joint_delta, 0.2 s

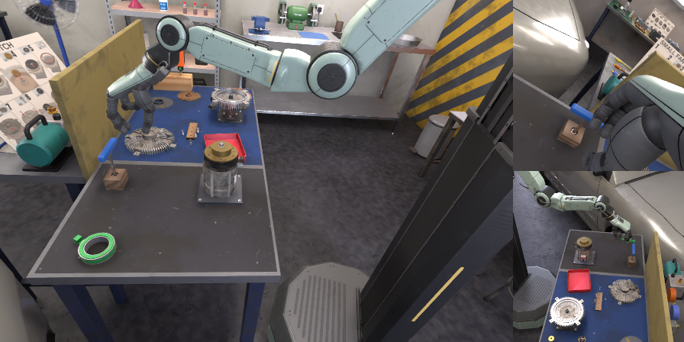R joints -5 26 75 6 -65 -9, 747 91 204, -1 0 -100, 97 23 -1, 32, tips 19 31 149, 31 82 150, 8 81 150, -14 48 80. Torso joints 837. Base. Camera 313 645 582, 14 -78 -61, -96 -25 9

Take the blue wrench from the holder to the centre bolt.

R497557384514561473501t500500500i500500500m500500500r500500500 B500500500
